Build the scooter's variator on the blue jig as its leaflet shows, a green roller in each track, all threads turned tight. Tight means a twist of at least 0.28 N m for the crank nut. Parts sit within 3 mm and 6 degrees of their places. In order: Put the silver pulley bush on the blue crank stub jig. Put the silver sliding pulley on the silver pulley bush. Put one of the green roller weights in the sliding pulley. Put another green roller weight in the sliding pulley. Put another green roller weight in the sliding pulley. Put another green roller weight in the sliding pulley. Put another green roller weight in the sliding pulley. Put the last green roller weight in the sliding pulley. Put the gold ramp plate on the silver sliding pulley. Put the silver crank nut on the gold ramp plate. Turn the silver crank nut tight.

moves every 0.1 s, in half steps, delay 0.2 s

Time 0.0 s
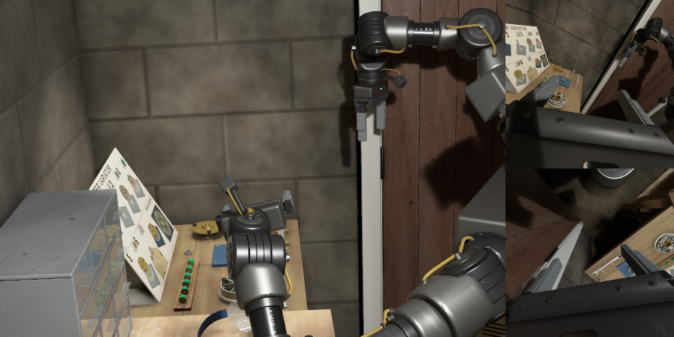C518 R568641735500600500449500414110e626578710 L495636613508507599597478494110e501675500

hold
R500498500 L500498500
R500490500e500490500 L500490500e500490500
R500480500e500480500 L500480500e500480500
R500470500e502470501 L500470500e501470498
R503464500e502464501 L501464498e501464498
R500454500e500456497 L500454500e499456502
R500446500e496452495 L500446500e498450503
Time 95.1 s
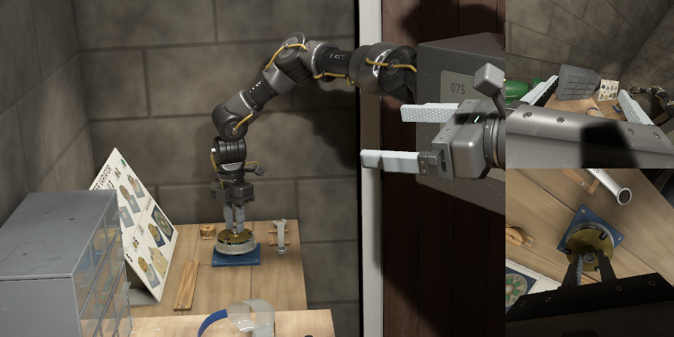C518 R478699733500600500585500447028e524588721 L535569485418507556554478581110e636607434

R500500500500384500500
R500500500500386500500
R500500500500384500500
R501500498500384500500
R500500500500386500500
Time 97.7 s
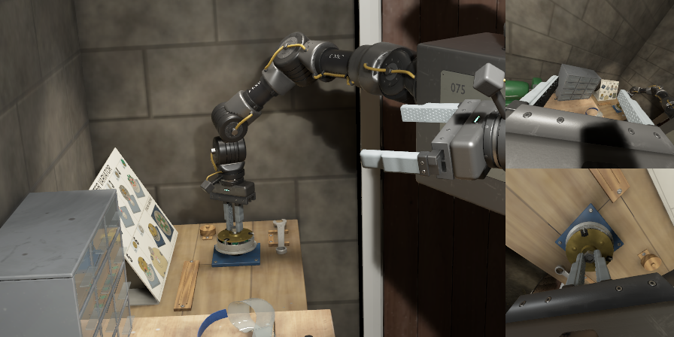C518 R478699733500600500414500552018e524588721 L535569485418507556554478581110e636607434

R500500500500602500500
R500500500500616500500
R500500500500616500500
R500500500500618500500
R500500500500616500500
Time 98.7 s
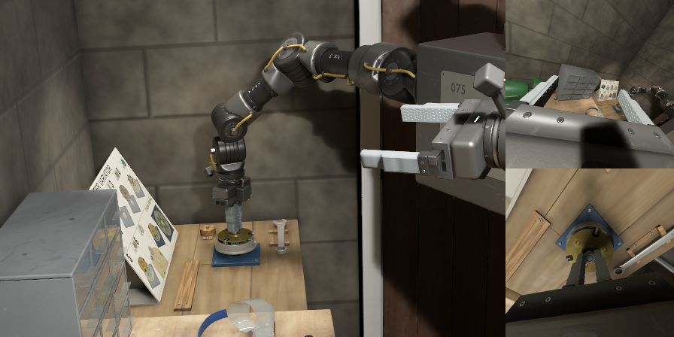C518 R478699733500600500570500572018e524588721 L535569485418507556554478581110e636607434

R500500500500616500500
R500500500500616500500
R500500500500616500500
R500500500500618500500
R500500500500618500500
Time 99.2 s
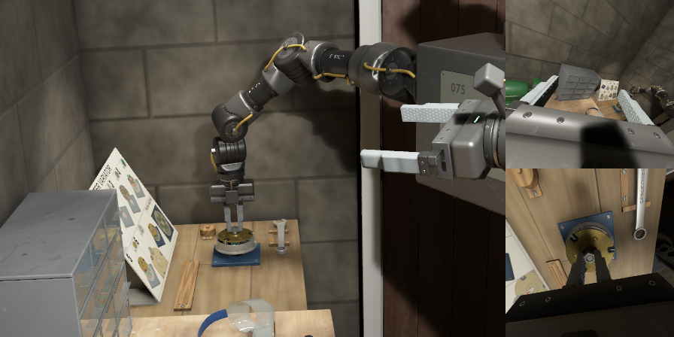C518 R478699733500600500598500480018e524588721 L535569485418507556554478581110e636607434

R500500500500618500500
R500500500500616500500
R500500500500614500500
R500500500500616500500
R500500500500618500500
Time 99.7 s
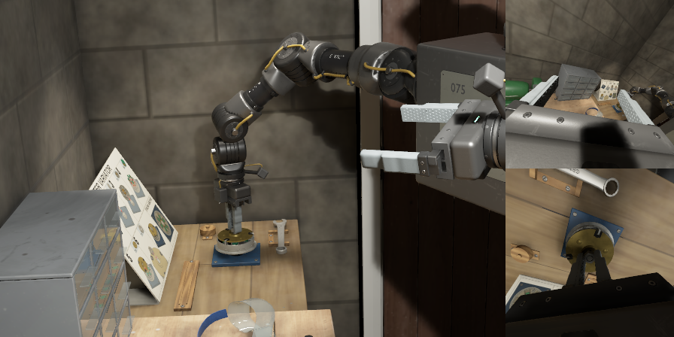C518 R478699733500600500535500406018e524588721 L535569485418507556554478581110e636607434

R500500500500618500500
R500500500500618500500
R500500500500616500500
R500500500500616500500
R500500500500592500500
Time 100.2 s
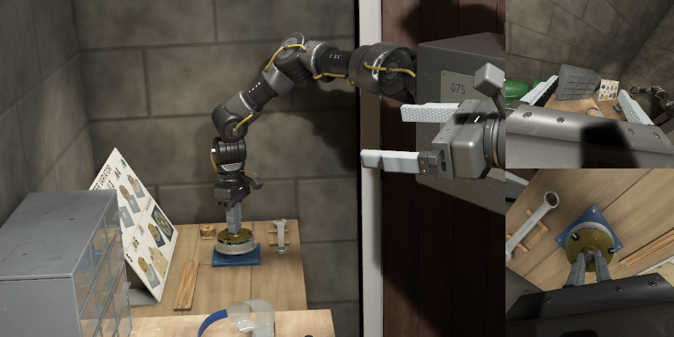C518 R478699733500600500439500421018e524588721 L535569485418507556554478581110e636607434

R500500500500550500500
hold
hold
hold
R500500500500500500510
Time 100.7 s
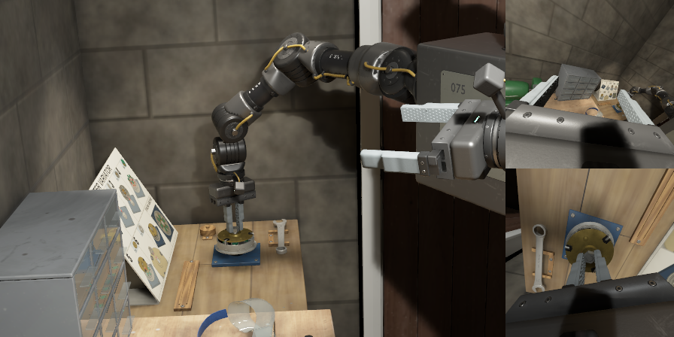C518 R478699733500600500412500453018e524588721 L535569485418507556554478581110e636607434

hold
hold
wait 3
R501498498500476500500
R501498498500434500500
R500498500500398500500
